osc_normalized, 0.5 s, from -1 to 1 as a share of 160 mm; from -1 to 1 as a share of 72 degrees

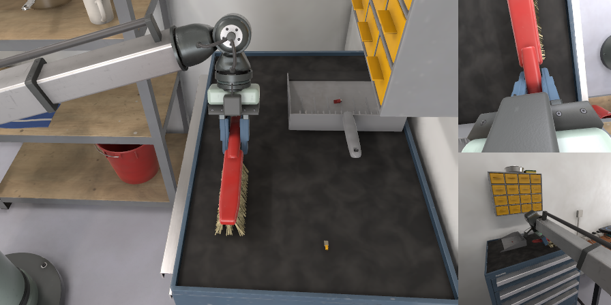R 699 692 51, 31 -29 -91, -71 -71 -1, 26. Camera 1136 344 644, -54 41 -74, 65 76 -6

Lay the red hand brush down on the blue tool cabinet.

[0.001, 0.000, -0.060, -0.001, 0.000, -0.002, 1.00]
